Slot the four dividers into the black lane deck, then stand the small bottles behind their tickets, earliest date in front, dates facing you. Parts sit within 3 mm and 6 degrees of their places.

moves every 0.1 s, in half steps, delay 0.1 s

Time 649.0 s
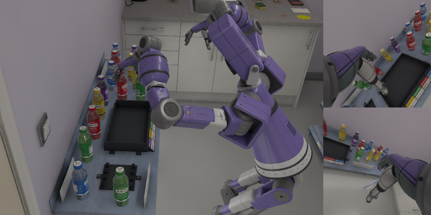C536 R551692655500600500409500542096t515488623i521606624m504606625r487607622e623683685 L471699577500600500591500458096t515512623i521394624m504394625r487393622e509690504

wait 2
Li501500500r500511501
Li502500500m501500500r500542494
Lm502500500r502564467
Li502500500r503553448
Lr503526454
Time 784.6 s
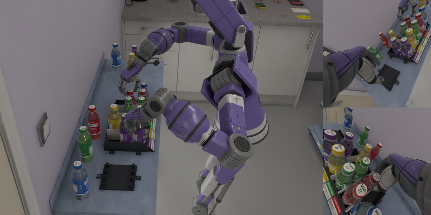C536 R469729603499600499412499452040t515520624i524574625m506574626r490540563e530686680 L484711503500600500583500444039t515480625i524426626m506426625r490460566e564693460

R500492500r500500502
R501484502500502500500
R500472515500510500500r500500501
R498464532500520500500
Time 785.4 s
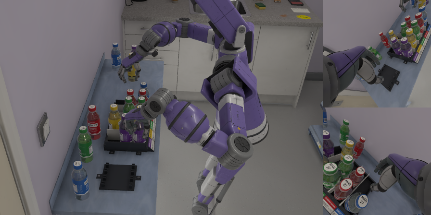C536 R468720619498600499402498480039t515519624i524574625m506574626r490540566e535682685 L484711503500600500583500444039t515480625i524426626m506426625r490460566e564693460

R496500632502558499500
R496500632502558499500
R496500632502558499500
R494500634502558499500
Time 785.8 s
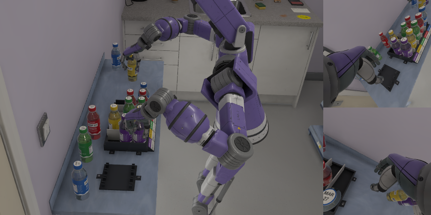C536 R467720647498600500403499523039t515519624i524574625m506574626r490540566e545680694 L484711503500600500583500444039t515480625i524426626m506426625r490460566e564693460

R494500634500558500500e527492518
R496500632500558500500e522490513
R495500628502556499500e512494507
R495502628502556499500
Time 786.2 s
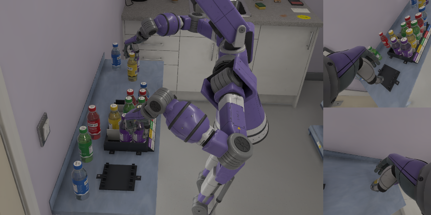C536 R466720676499600500422499563039t515519624i524574625m506574626r490540566e551679698 L484711503500600500583500444039t515480625i524426626m506426625r490460566e564693460

R496508609502550499500
R496510586502542499500
R498512554502528499500
R498510530502516501500
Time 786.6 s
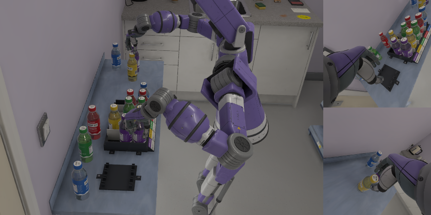C536 R465721698500600500449499586039t515519624i524574625m506574626r490540566e551680698 L484711503500600500583500444039t515480625i524426626m506426625r490460566e564693460

R499506511
R501502502500502500500
hold
hold
hold
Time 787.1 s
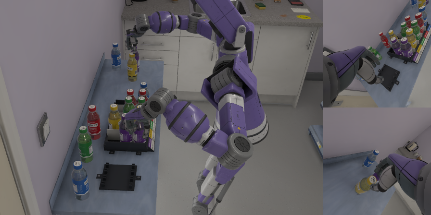C536 R465722701499600501453499588039t515519624i524574625m506574626r490540566e551680698 L484711503500600500583500444039t515480625i524426626m506426625r490460566e564693460

R499508498
R500518500
R500526500
R500526500t500503500i500498500m500496499
R500522500t500505500i500495500m500494499
